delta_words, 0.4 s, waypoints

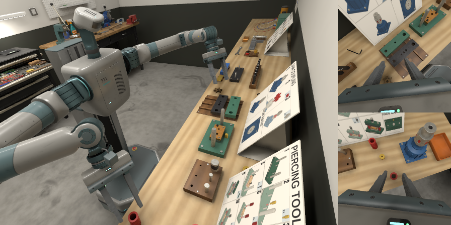R -170 539 263, 27 90 -35, -80 0 -61, 54. L 248 500 951, 22 89 -40, -87 0 -48, 71. Base. Camera 629, -6 59 80, 100 10 0

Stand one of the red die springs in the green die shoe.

R right 3 down 44 tipaway 0 close 3 L right 0 tipaway 0 B500500500
